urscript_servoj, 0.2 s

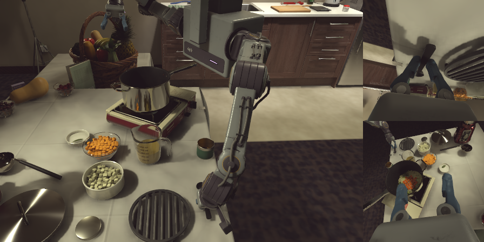R joints 142 87 80 122 64 -38 86, 341 -245 389, 41 70 -59, 89 -45 9, 72. L joints 102 40 -7 64 -17 -57 -142, 361 420 26, -18 -38 -91, 91 -42 0, 12. Torso joints 554. Base. Camera 694 784 669, -45 -68 -57, -84 55 1
servoj([2.4714, 1.5169, 1.3880, 2.1321, 1.1156, -0.6692, 1.4995]) # right
rq_move(0) # right
servoj([1.7865, 0.6926, -0.1208, 1.1196, -0.3031, -0.9927, -2.4822]) # left
rq_move(214) # left
set_torso([0.554])
set_base([0.000, 0.000, 0.0000])

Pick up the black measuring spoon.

servoj([1.9902, 0.6672, -0.2373, 1.2476, -0.2971, -1.0297, -2.4779]) # left
rq_move(255) # left
set_base([0.000, 0.000, 0.0001])
